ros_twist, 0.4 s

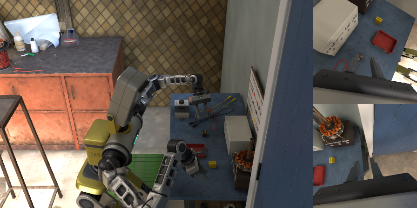R 460 -167 970, 55 15 -82, 26 -97 0, 31. L 402 327 909, 27 -49 -83, -88 -48 0, 34. Base. Camera 521 -1236 2090, -19 80 -57, 98 21 -4

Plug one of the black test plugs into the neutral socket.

right_twist: {linear: {x: 0.000, y: 0.000, z: 0.000}, angular: {x: 0.00, y: 0.00, z: 0.00}}
right_gripper: {position: 0.031}
left_twist: {linear: {x: -0.039, y: 0.105, z: -0.040}, angular: {x: 0.01, y: 0.01, z: -0.68}}
left_gripper: {position: 0.034}
cmd_vel: {linear: {x: 0.000, y: 0.000}, angular: {z: 0.000}}
